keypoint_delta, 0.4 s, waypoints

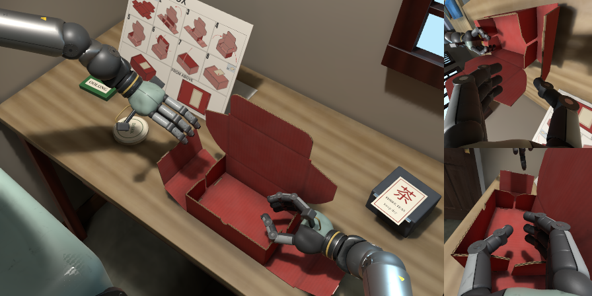R 103 905 538, -73 25 63, 59 -22 77, 17, tips 0 -18 144, 23 18 147, 0 17 146, -23 19 146. L -100 816 708, 69 67 -26, -41 66 63, 55, tips 0 37 145, 23 -36 147, 0 -35 147, -23 -35 147. Base. Camera 990, -1 78 63, 100 1 0

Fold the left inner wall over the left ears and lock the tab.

R499510498496497496502496503t500499500i500500500m500500500r500498500 L442599578545438422501393451t500501500i500500500m500500500r500500500 B500500500
